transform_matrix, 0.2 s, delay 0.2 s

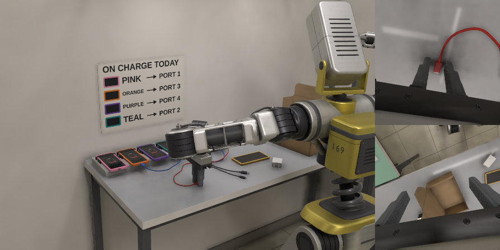R 290 -281 1139, 0 0 -100, 0 100 0, 110. L 331 343 833, 0 0 -100, 100 9 0, 27. Base. Camera -833 935 1518, 85 -40 -33, -42 -91 2
right matrix: -1.000 0.000 0.001 0.290 0.000 1.000 0.001 -0.281 -0.001 0.001 -1.000 1.139; gripper: 0.110
left matrix: -0.093 0.996 0.000 0.331 0.996 0.093 -0.004 0.343 -0.004 -0.001 -1.000 0.833; gripper: 0.027
base: 0.000 0.000 0.000

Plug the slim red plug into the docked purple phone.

left matrix: -0.093 0.996 0.001 0.332 0.996 0.093 -0.004 0.343 -0.004 0.000 -1.000 0.834; gripper: 0.000
